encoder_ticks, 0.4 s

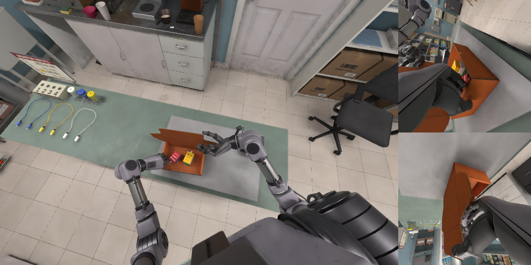R joints -19 16 134 69 -73 166, 386 -120 257, 69 72 9, -36 45 -82, 68, tips 15 5 124, 24 88 125, 5 88 125, -11 40 66, -27 38 59. L joints 3 -1 99 49 -94 -128, 431 117 79, 48 -32 -81, 54 84 -1, 17, tips 15 -31 124, 22 -64 125, 5 -62 125, -11 -40 66, -27 -38 60. Torso joints 662. Base. Camera 211 -23 869, 33 -15 -93, -41 -91 0
1834,2235,3572,2834,1221,3934,68,15,5,124,24,88,125,5,88,125,-11,40,66,-27,38,59,2078,2041,3170,2607,978,591,17,15,-31,124,22,-64,125,5,-62,125,-11,-40,66,-27,-38,60,662,0,0,2048

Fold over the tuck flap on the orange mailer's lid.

1850,2166,3563,2768,1185,3877,68,15,5,124,25,89,125,5,88,125,-12,40,65,-27,37,59,2077,2041,3164,2607,983,586,4,15,-38,124,22,-58,125,5,-54,125,-11,-40,67,-27,-38,60,662,0,0,2048
